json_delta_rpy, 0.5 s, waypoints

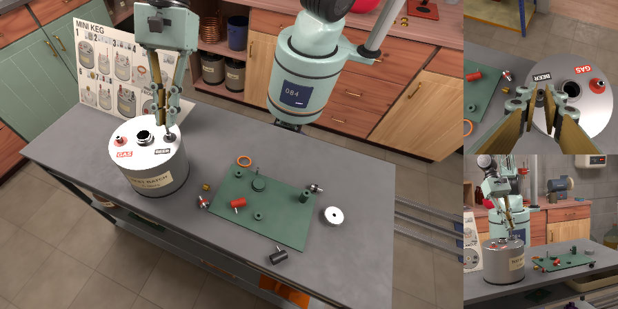R 646 -265 241, 54 10 -84, 17 -99 -1, 13. Camera 960 50 671, -53 -22 -82, -40 92 1

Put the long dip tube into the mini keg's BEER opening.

{"arm": {"position": {"x": -0.4, "y": 0.6, "z": -27.9}, "rotation": {"roll": -0.2, "pitch": 0.3, "yaw": -0.1}, "grip": 0.04}}
